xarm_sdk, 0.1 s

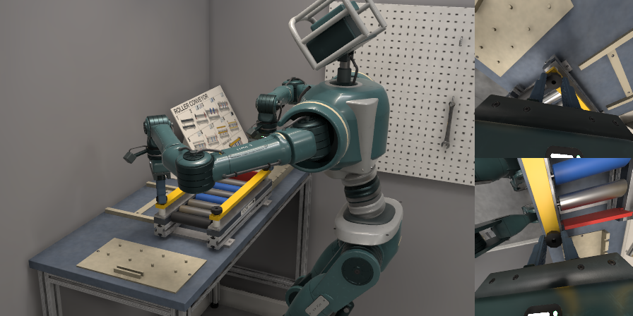R 291 -108 924, 0 0 -100, 100 -1 0, 29. L 468 261 927, -2 0 -100, 61 -79 -1, 29. Base. Camera -318 1537 1586, 37 -86 -34, -92 -40 1
right.set_servo_cartesian([291.4, -107.9, 923.8, 180.0, 0.0, 89.3])
right.set_gripper_position(222)
left.set_servo_cartesian([468.2, 261.5, 926.9, -179.5, 0.9, 37.8])
left.set_gripper_position(223)
base.move(0.0, 0.0, 0.0)

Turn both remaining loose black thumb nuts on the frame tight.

right.set_servo_cartesian([291.3, -108.0, 923.8, 180.0, 0.0, 79.3])
right.set_gripper_position(6)
left.set_servo_cartesian([467.0, 261.7, 926.9, -179.5, 0.9, 38.0])
left.set_gripper_position(6)
